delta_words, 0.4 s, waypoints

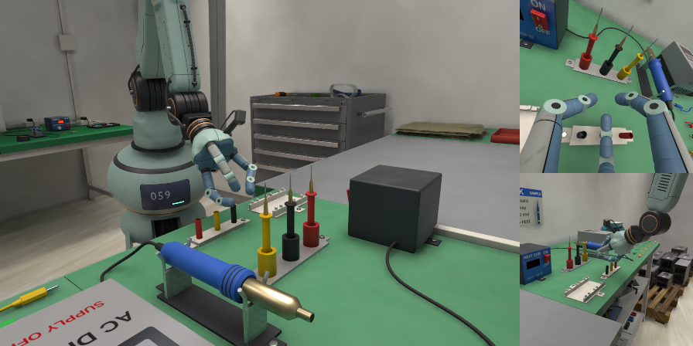R -47 203 630, 46 55 -69, -84 1 -54, 31, tips 0 -24 146, 21 11 147, -21 12 147. Base. Camera 288, -1 26 97, 100 3 0

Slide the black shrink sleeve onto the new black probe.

R left 10 down 10 away 18 tipaway 2 cw 3 tipleft 2 open 1i500500500m500500500
